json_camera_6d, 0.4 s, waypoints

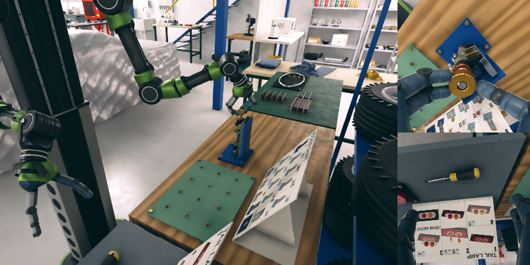R -358 206 649, 49 86 16, 50 -43 75, 126, tips 0 -75 146, 12 74 147, -12 74 147. L 190 -85 1111, 0 87 49, 98 -10 18, 29, tips 0 23 129, 12 -23 130, -12 -22 130. Base. Camera 1581, 1 -87 -49
{"right": {"position": [-0.358, 0.206, 0.649], "rotation": [-0.711, 0.291, 0.640, 0.504, -0.425, 0.752], "gripper": 0.126, "thumb": [0.000, -0.075, 0.146], "index": [0.012, 0.074, 0.147], "middle": [-0.012, 0.074, 0.147]}, "left": {"position": [0.190, -0.085, 1.111], "rotation": [-0.201, -0.481, 0.853, 0.980, -0.097, 0.176], "gripper": 0.029, "thumb": [0.000, 0.023, 0.129], "index": [0.012, -0.023, 0.130], "middle": [-0.012, -0.022, 0.130]}, "base": [0.000, 0.000, 0.000]}

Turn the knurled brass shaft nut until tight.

{"right": {"position": [-0.358, 0.207, 0.649], "rotation": [-0.711, 0.291, 0.641, 0.504, -0.426, 0.752], "gripper": 0.126, "thumb": [0.000, -0.075, 0.146], "index": [0.012, 0.074, 0.147], "middle": [-0.012, 0.074, 0.147]}, "left": {"position": [0.190, -0.084, 1.112], "rotation": [-0.200, -0.480, 0.854, 0.980, -0.097, 0.175], "gripper": 0.067, "thumb": [0.000, 0.042, 0.144], "index": [0.012, -0.042, 0.145], "middle": [-0.012, -0.043, 0.146]}, "base": [0.000, 0.000, 0.000]}
